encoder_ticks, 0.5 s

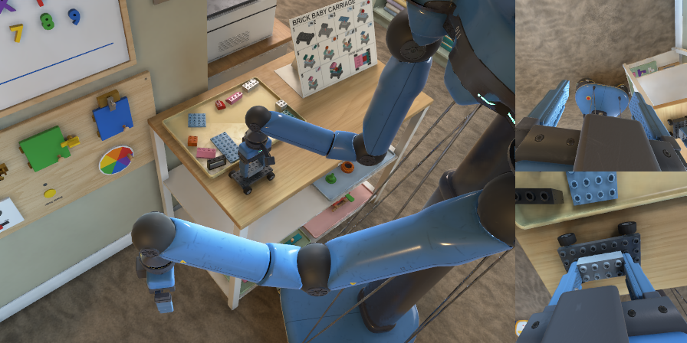R joints 24 -8 105 0 -98 36, 362 -340 59, 0 0 -100, -87 -50 0, 63. L joints -11 40 75 0 -115 11, 635 111 261, 0 0 -100, 0 -100 0, 94. Torso joints 736. Base. Camera 568 489 1155, -16 -59 -79, -98 15 8
2319,1962,3247,2048,932,2461,63,1926,2502,2900,2048,742,2170,94,736,0,0,2048

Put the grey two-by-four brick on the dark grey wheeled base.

2320,1958,3244,2049,945,2454,53,1926,2502,2900,2048,742,2170,94,736,0,0,2048
